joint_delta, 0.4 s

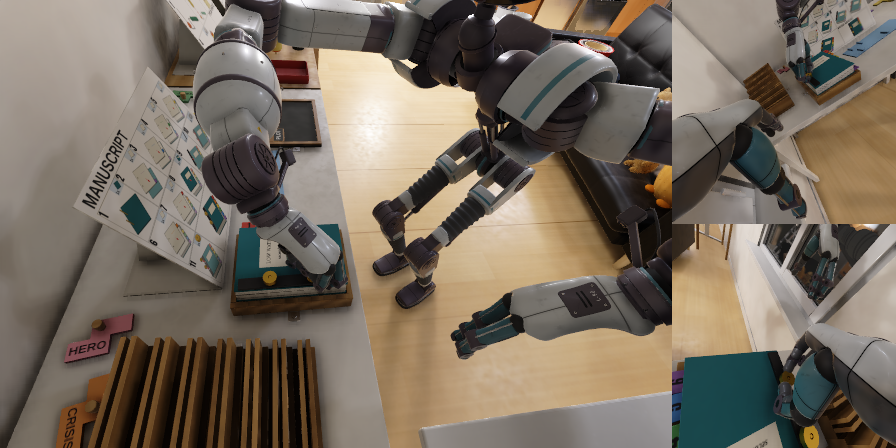R joints 135 13 -101 85 -49 57 124, 669 219 82, -2 1 -100, -43 90 2, 8, tips 23 37 133, 27 75 135, 9 56 78. L joints 97 116 -57 132 107 -49 -5, 475 479 157, 0 0 -100, -92 39 0, 119, tips 22 14 152, 30 -130 154, 6 -130 154. Torso joints 284. Base. Camera 821 481 614, -37 -52 -77, -86 50 8

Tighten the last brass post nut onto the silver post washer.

R517524477544476419590492t503513495i502489495m500500500 L499500502501499499502500 B500500500
